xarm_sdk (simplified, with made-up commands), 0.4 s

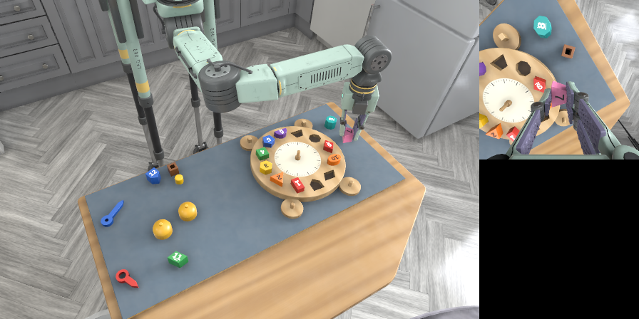R 696 300 114, 1 1 -100, 59 80 1, 24. Base. Camera 1205 -324 838, -58 31 -75, 47 88 0
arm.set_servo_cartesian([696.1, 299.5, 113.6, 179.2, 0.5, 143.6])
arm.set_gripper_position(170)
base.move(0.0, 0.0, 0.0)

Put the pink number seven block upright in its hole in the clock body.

arm.set_servo_cartesian([605.4, 235.7, 109.0, 180.1, -0.4, 101.7])
arm.set_gripper_position(100)
